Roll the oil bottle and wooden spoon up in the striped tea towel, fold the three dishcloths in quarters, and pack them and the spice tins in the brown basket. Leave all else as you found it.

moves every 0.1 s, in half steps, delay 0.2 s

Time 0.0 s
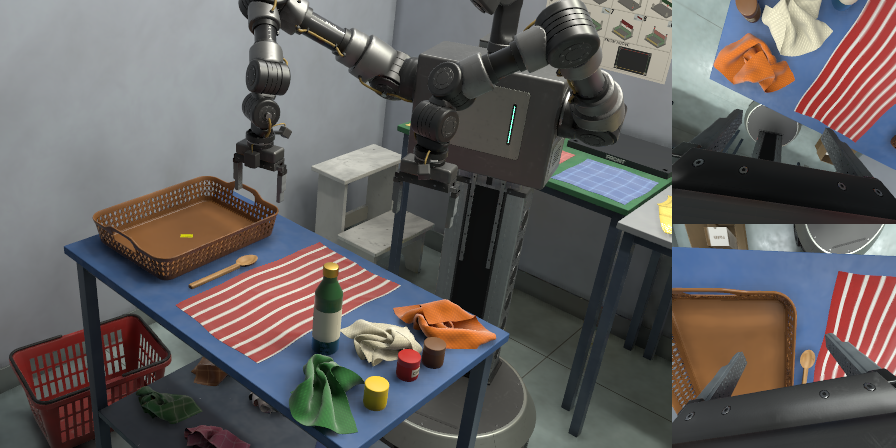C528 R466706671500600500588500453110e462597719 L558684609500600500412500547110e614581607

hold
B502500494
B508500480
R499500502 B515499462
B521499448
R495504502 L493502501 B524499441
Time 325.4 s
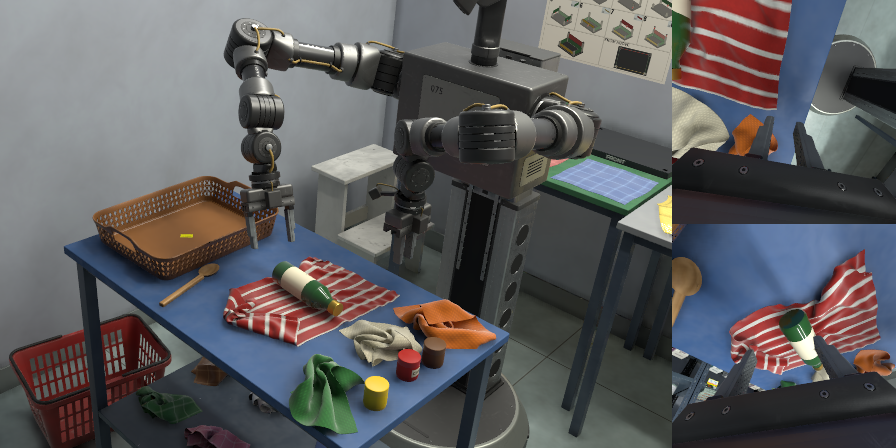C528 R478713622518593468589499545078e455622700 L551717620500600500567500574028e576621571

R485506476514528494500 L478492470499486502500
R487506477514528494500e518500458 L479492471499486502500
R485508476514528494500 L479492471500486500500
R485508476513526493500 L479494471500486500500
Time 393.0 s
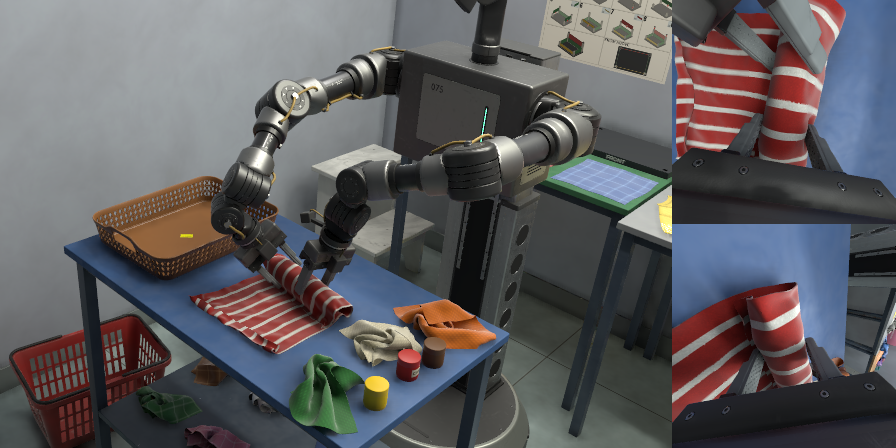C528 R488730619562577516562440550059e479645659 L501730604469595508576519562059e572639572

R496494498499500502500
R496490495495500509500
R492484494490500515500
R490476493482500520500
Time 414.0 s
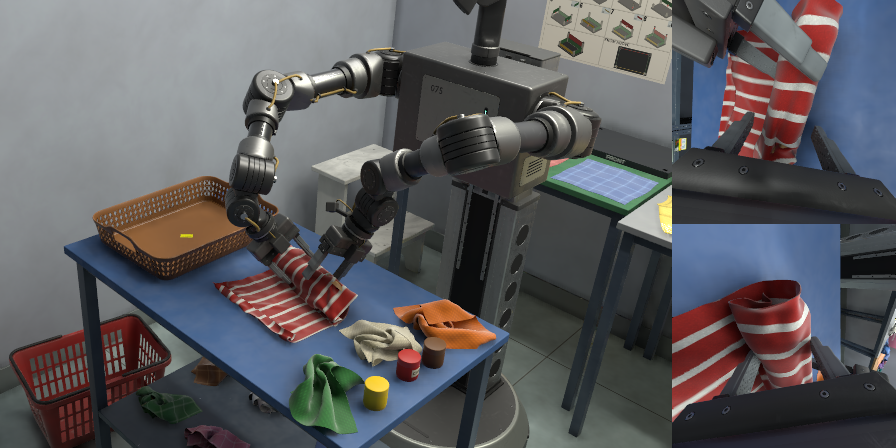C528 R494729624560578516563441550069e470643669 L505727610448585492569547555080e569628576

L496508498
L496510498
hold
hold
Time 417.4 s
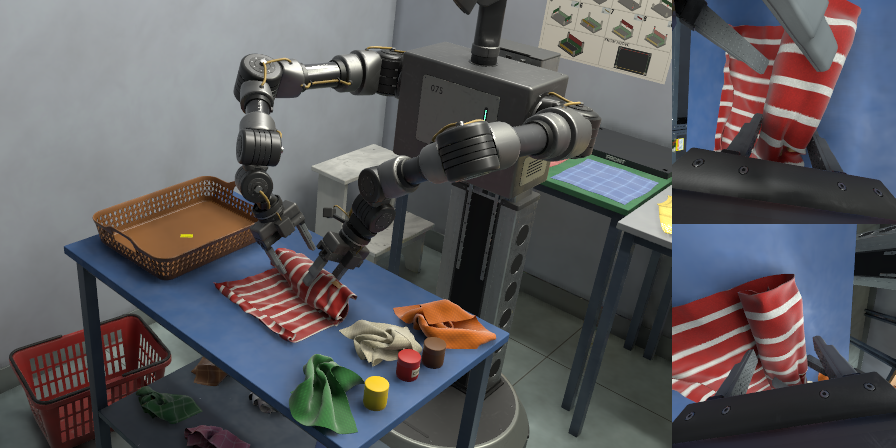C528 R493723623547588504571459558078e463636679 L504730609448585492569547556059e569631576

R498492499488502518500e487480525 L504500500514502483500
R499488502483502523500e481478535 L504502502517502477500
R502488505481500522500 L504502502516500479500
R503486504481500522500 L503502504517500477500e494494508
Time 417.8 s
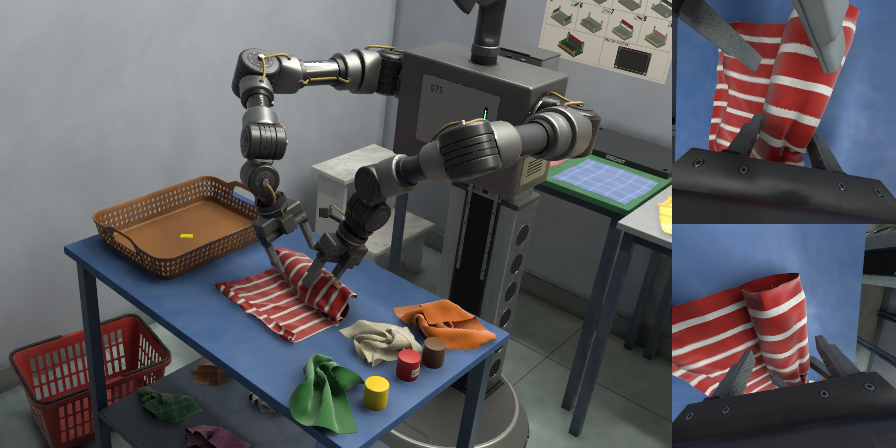C528 R493722623539592499574469559084e462634681 L504730609456590498573537558059e570630575

R504488505483500523500 L505502503517500477500
R506494506483500523500 L505502503517500477500
R508498506482500520500 L505502503519500478500
R508502506482500520500 L504504502519500478500
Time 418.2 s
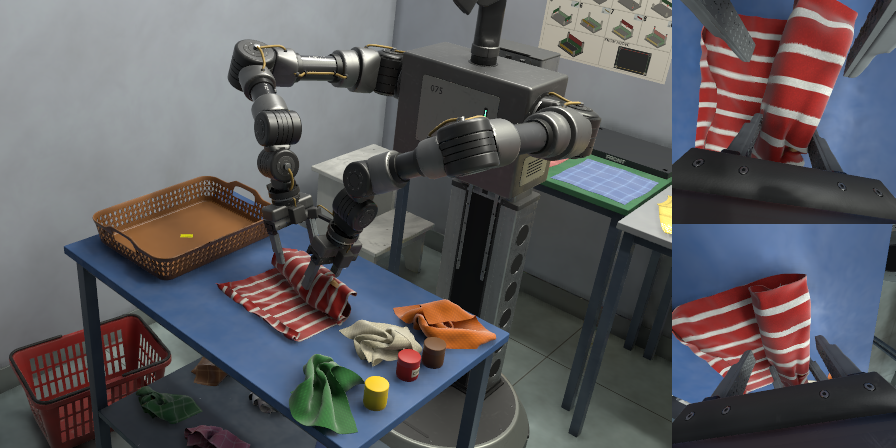C528 R493719624523596486578490562084e459630687 L504730610471595509577518561059e569629576

R505502507483500523500 L504504502517500477500
R507502508484500521500 L503504504516500479500
R508502506482500520500 L503504504517500477500
R508504506481500522500 L505504503519500478500
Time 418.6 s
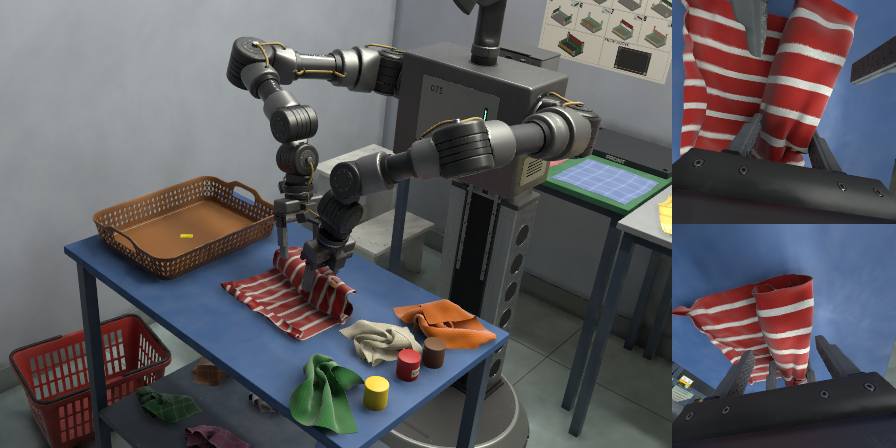C528 R495719625508596474578511562084e457630690 L505730610486597522578497562059e567631578

R508504506483500523500 L504504502517500477500
R508504506483500523500 L504504502516500479500
R506504506484500521500e512502473 L505504503516500479500
R506504506482500520500e515498472 L505506503517500477500
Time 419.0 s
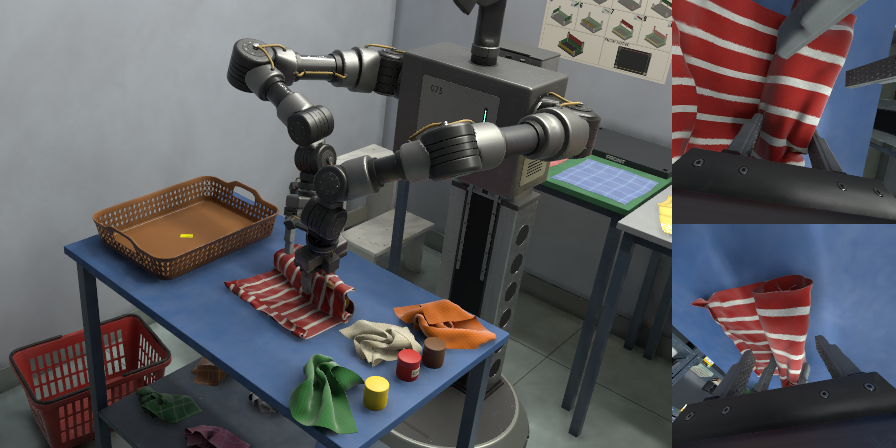C528 R496720626492592461574531559084e458630689 L505730610502594534576476561059e563634583

R506504506482500520500e519502465 L503504504516500479500
R504502505491500513500e514506474 L501502503509500487500
R502498501497500505500
hold
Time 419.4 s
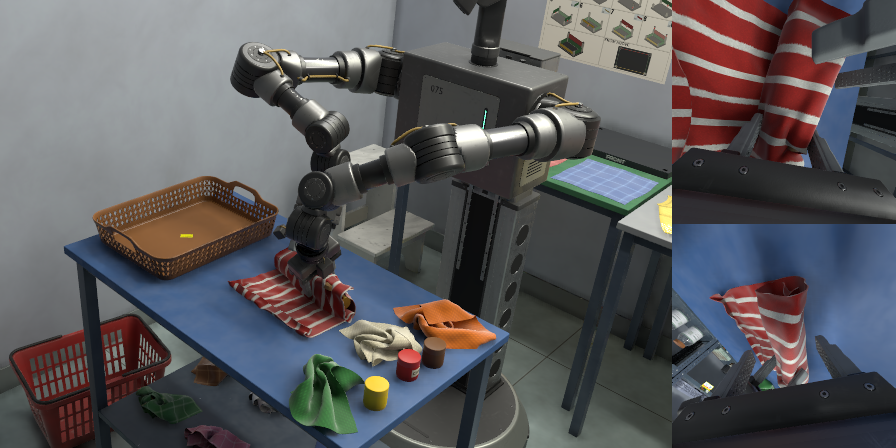C528 R497721628479584450568549554084e461631683 L506730611515588545571458557059e557640592

hold
hold
hold
hold
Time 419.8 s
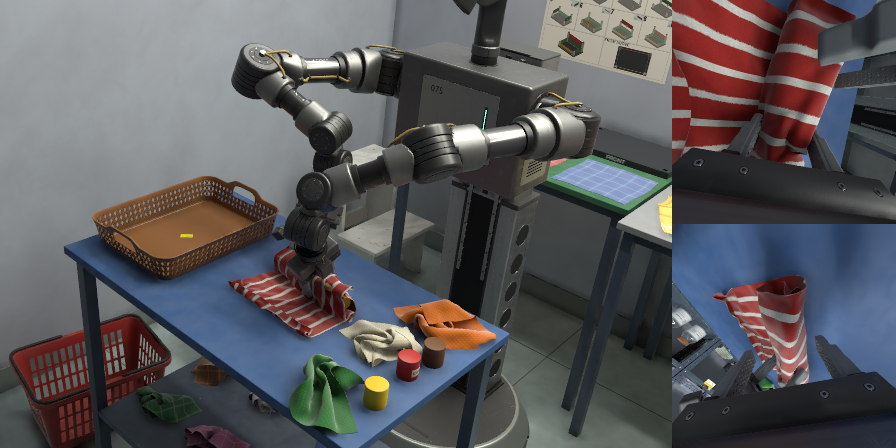C528 R498721628479584450568550554084e462631681 L506730611516588546570458557059e556640594

R500500500
hold
hold
hold
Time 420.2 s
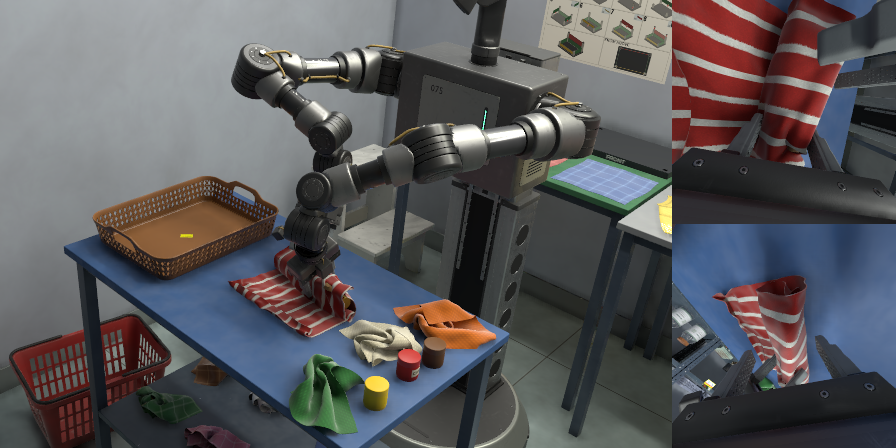C528 R498721628479584450568550554084e462631681 L506730611516588546570458557059e556640594

hold
hold
hold
hold
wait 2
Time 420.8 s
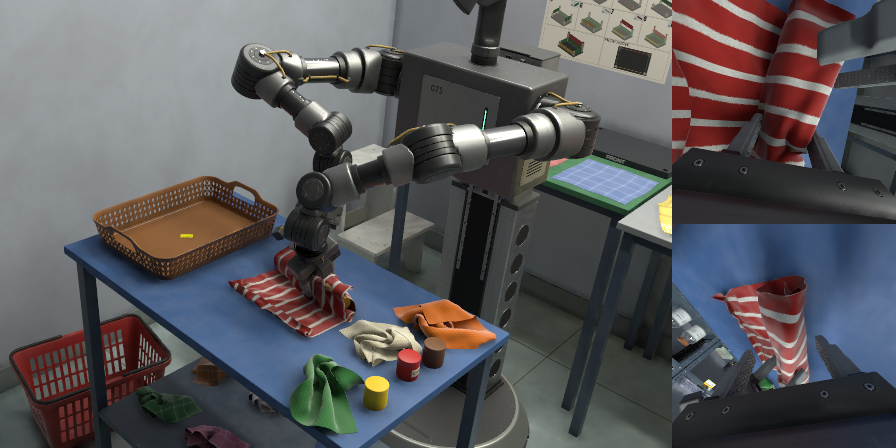C528 R498721628479584450568550554084e462631682 L506730611516588546570458557059e556640594

hold
R497510496
R494520494
R490526493
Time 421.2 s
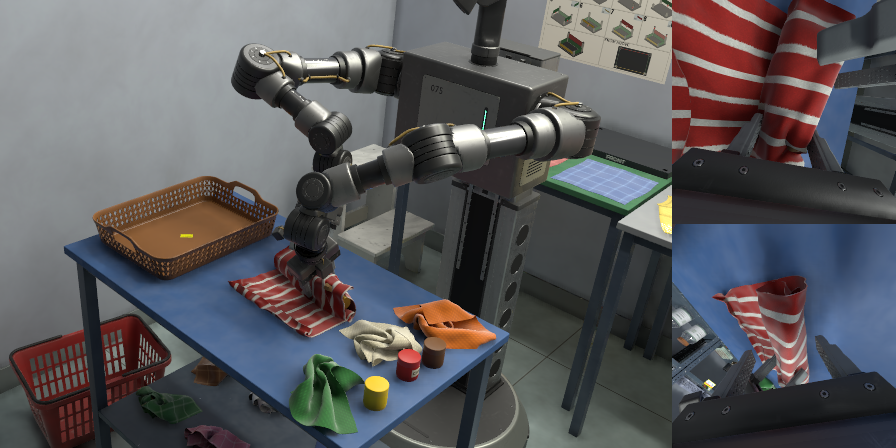C528 R497721628479584450568550554084e462631682 L506730611516588546570458557059e556640594

R492524494
R495516497
hold
hold
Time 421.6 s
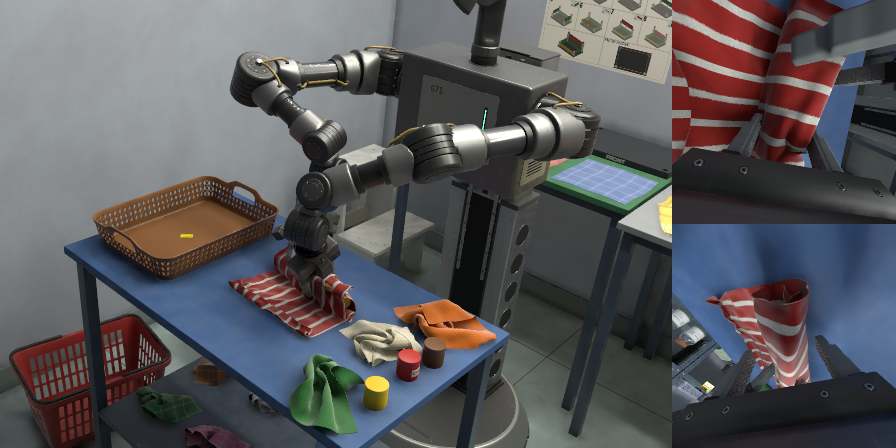C528 R496726626479584450568550554084e460637683 L506730611516588546570458557059e556640594

hold
hold
R499504497
R497508496
R497510496
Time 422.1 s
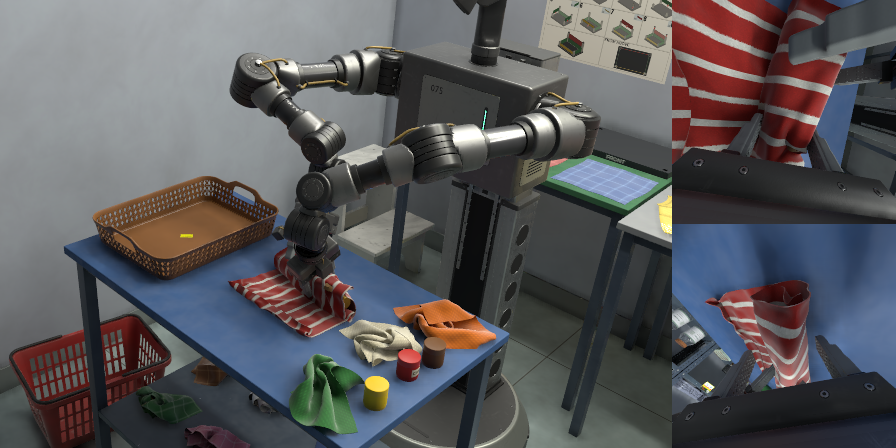C528 R496727626479584450568550554084e460637684 L506730611516588546570458557059e556640594

R495508497
R495508497
R497508496
R497508496
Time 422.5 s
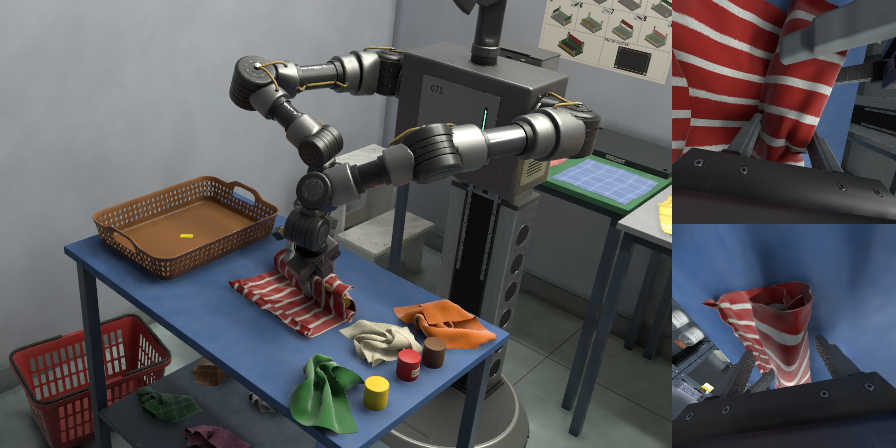C528 R495729626478584450568550554084e460639684 L506730611516588546570458557059e556640594

R497508496
hold
hold
hold
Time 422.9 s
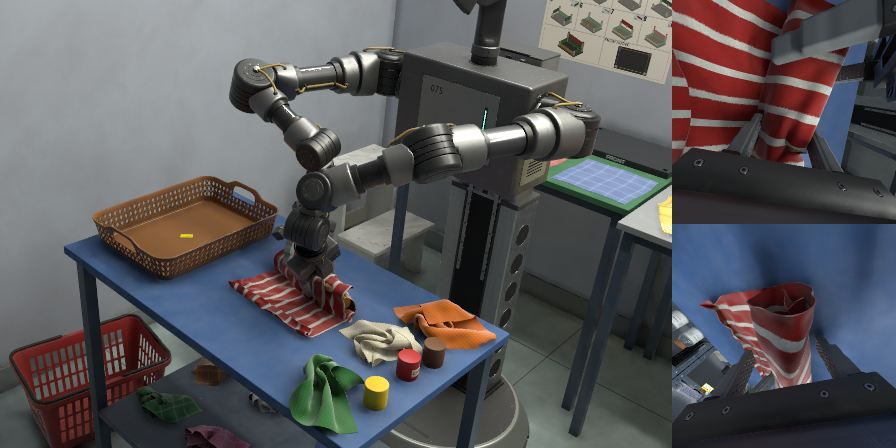C528 R494730625479584450568550554084e459641685 L506730611516588546570458557059e556640594

R500498500499498502460
R500500500500498500460
R500500500500500500460
R500500500500500500460
R501498498500500500490 L502502501502502501500
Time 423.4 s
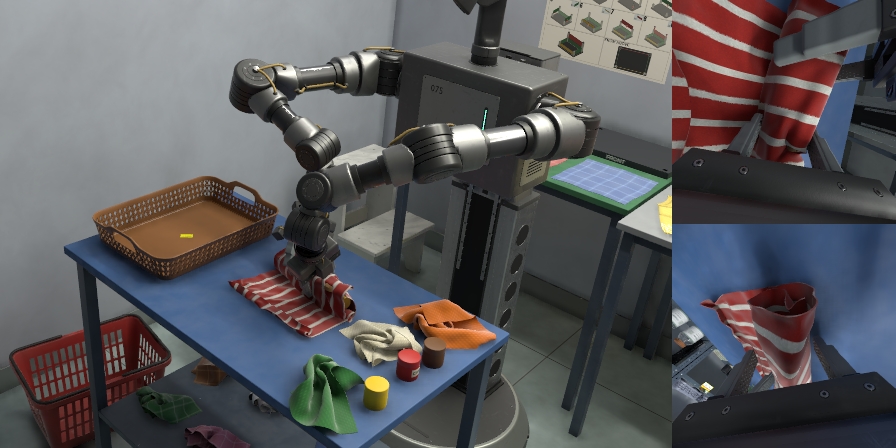C528 R494730625479584450567550555071e459642685 L506730611516588546570458557059e556640594

R501498498500500500490
R499498497499500502490
L501502503
hold
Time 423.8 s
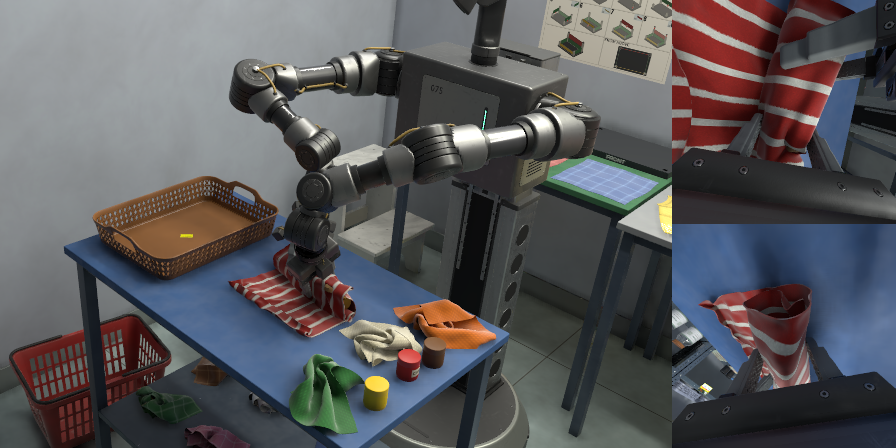C528 R494731625479584450567550555059e459642685 L506730610516588546570458557059e556640593

R500498500
hold
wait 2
L503502504500502500510
L503502506500502500509
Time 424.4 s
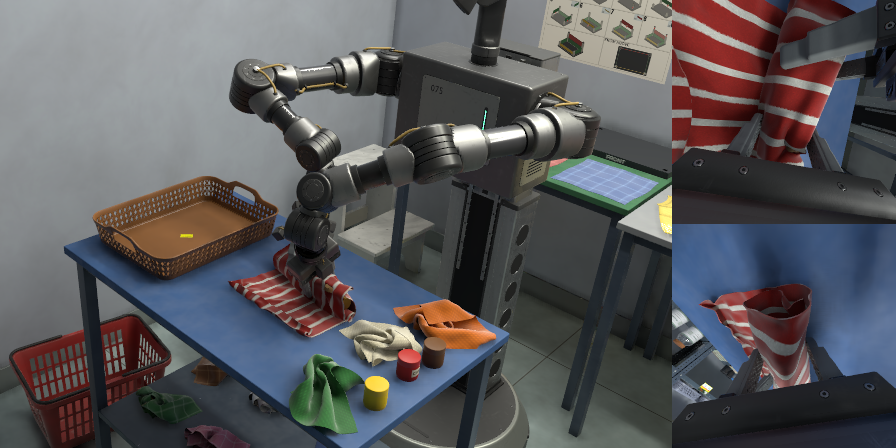C528 R494730625479584450567550555059e459642685 L506730610515588546571458557059e556640593

L504498505
L500490500
L497486496494500508500
L497482496487500516500
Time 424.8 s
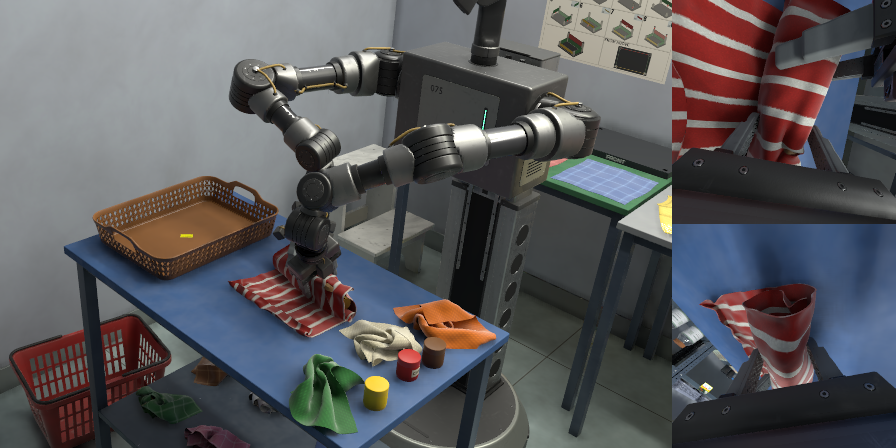C528 R494730625478584450567550555059e459642685 L506730611516588546571458556068e556640593

L497476494484500521500
L496472495483500523500
L496480498490500515500
hold
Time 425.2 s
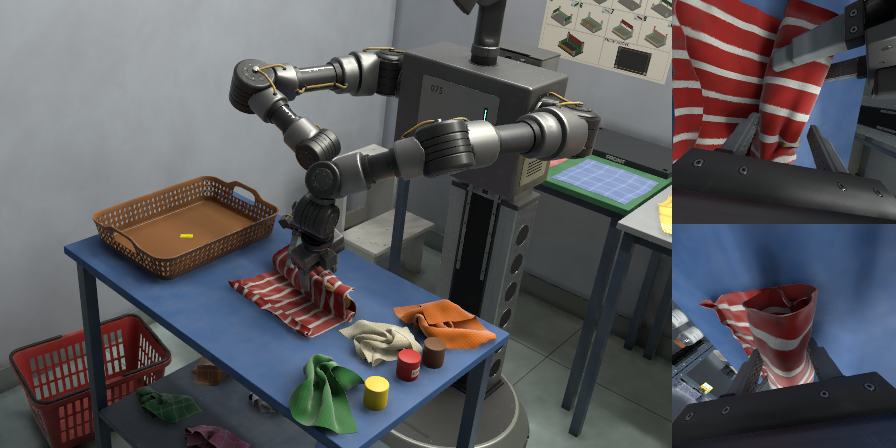C528 R494730625478584450567550555059e459642685 L505726610505593537575472560068e561634586

hold
L500500500500500500500
L502500501
hold
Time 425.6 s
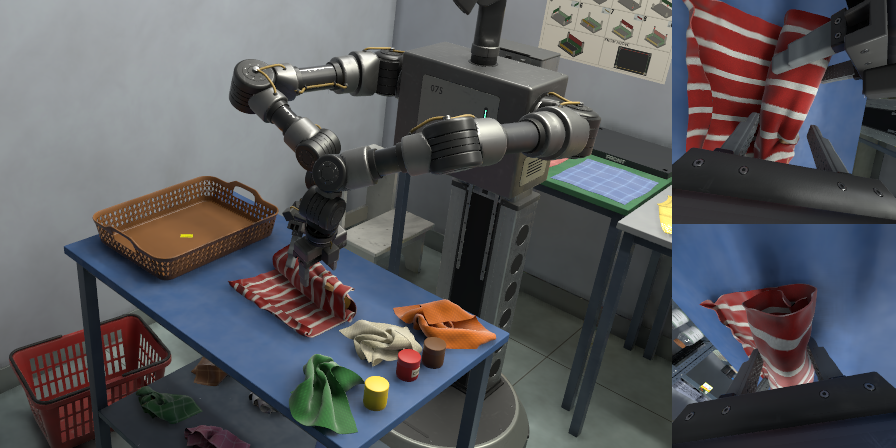C528 R494730625478584450567550555059e459642685 L505724610501594534576477561068e563631583

hold
hold
R500500500509502487500 L499494497494500508516
R500500500518502475500e489482521 L499488497487500516500
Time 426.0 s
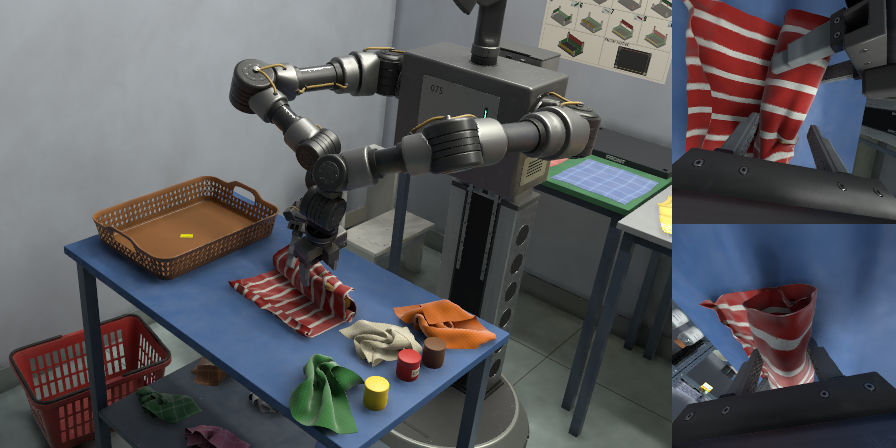C528 R494730625478584450567550555059e459642685 L505724610501594534576477561068e563631583

R500498500521500470500 L503484499483500518500e523468478
R502498501521500473500 L504486502486500517500
R502498501521500473500 L504486505486500517500
R502498501521498473500 L504488505486500517500
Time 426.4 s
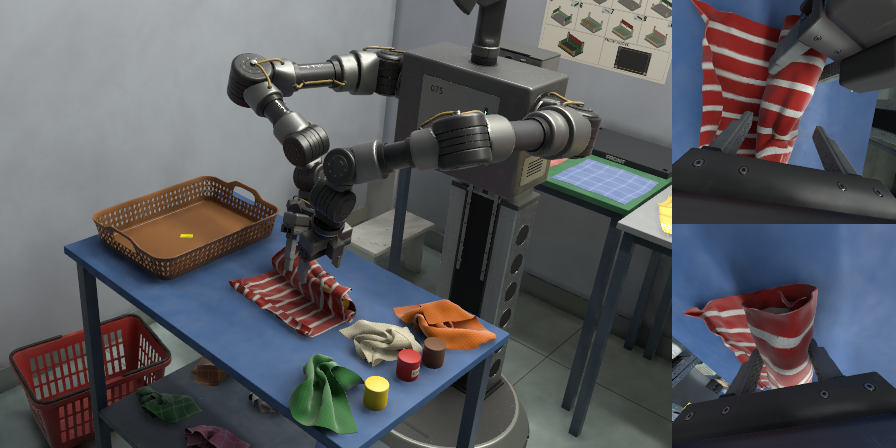C528 R494731625493592461575531559059e458639689 L505722610491596525578491562084e567628579

R502498501521498473500 L507492504486500517500
R502498501521500473500 L506496506485500519500
R502498501521500473500 L506500506485500519500
R502498501521500473500 L508502506486500517500
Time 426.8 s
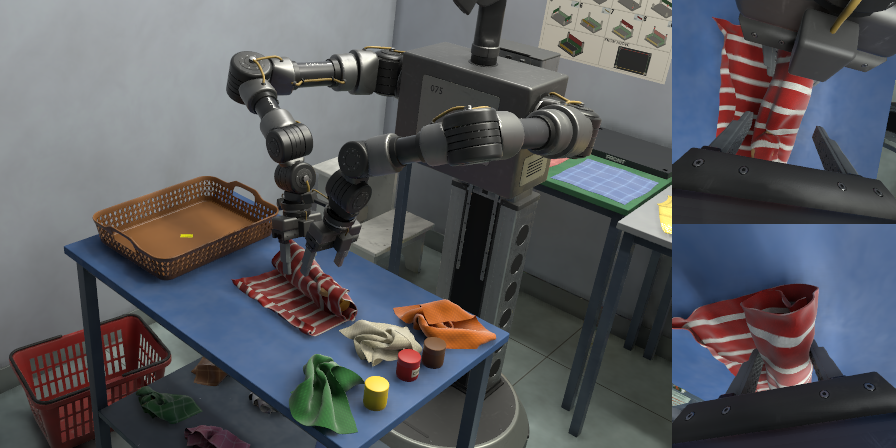C528 R494731625512596476578505562060e457638690 L506720611478596515578508562084e571624576

R502498501521500473500 L507502504486500517500
R500498500521500473500 L507502504486500517500
R500496500521498473500e520500467 L506502506486500517500
R502496501521498473500 L506502506485500519500
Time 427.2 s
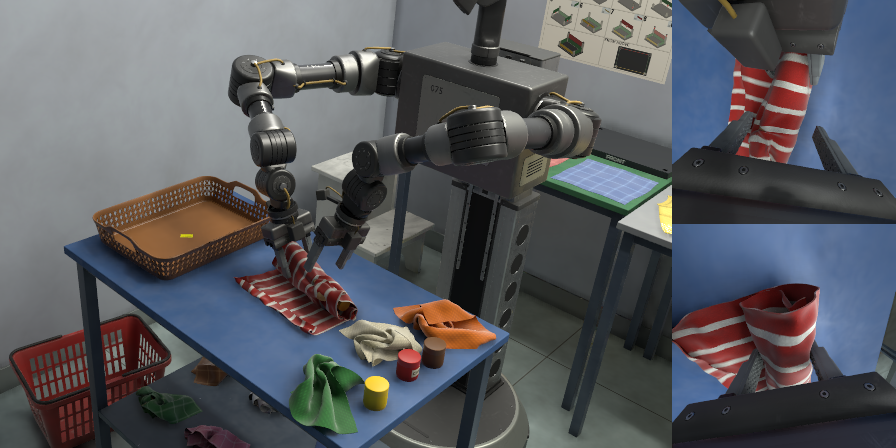C528 R494730625532594492577479561060e458640687 L507720612465593505576526560084e572623575

R502498501521500473500 L506502506485500519500
R501500503523500474500 L509502505486500517500e489502512
R501498503524500472500 L507504504486500517500e488500514
R502496501520500475500 L504502505486500517500e485506515
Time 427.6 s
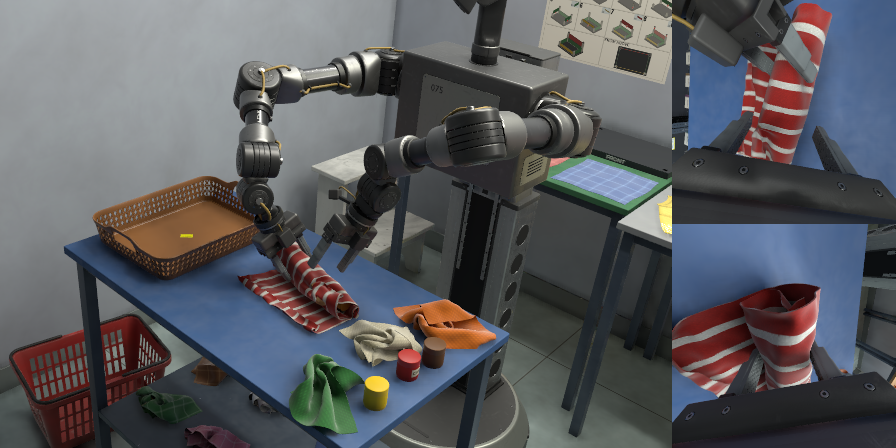C528 R494730625551586507570454556060e463641679 L509721613452588495571542557084e572623575

R501496498511500483500 L504502505492500511500
hold
hold
L500498500
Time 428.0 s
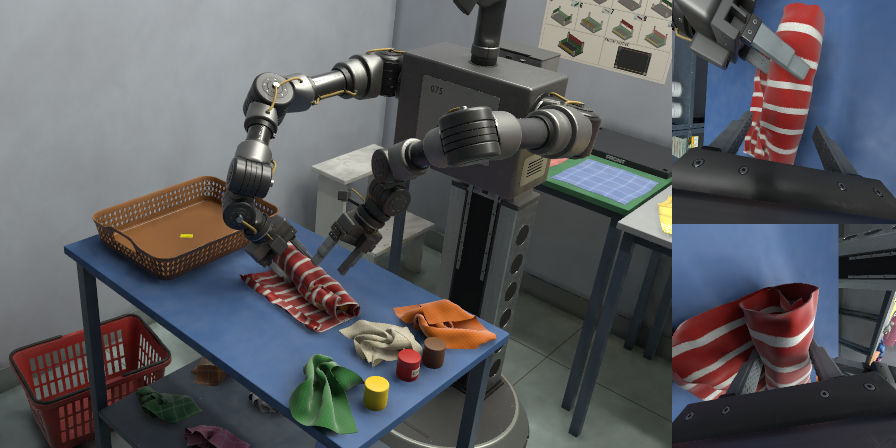C528 R494730625563576516561438549060e470644668 L510721614444582488566553553084e569624577

hold
hold
R502498501
L500500500
L496508498498500499500
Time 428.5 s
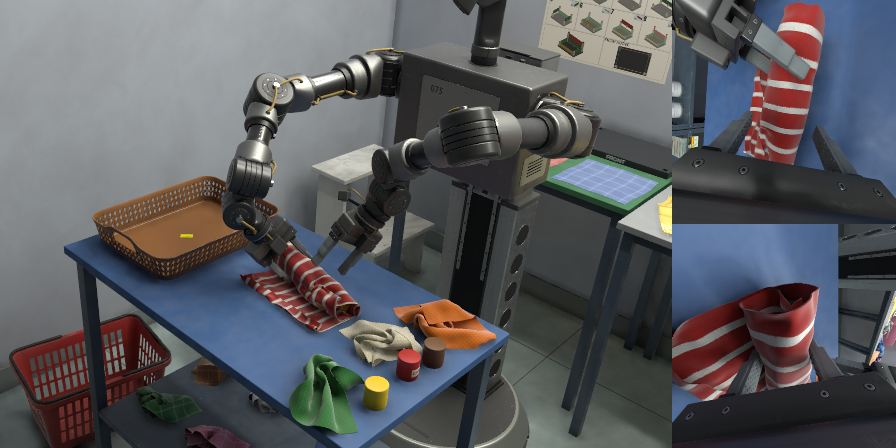C528 R494730625563576516562438549060e471644668 L510721614444582488566553553084e570624577

L494518494497500501500
L491524491
L491522491
L494516494499500502500
